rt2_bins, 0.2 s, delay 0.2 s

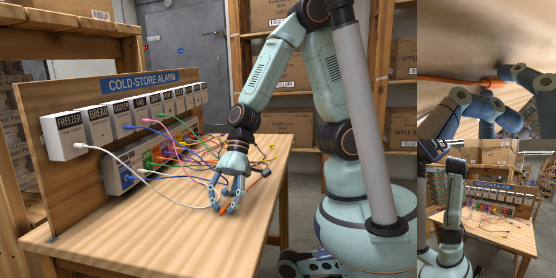R 262 282 9, 9 57 -82, 14 81 57, 33, tips 0 28 103, 20 12 147, -19 11 147. Base. Camera 43 893 371, 37 -89 -26, -93 -36 -8

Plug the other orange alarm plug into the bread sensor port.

0 128 128 128 128 128 128 247 128 128 128 120 124 121 136 124 121 128 128 128
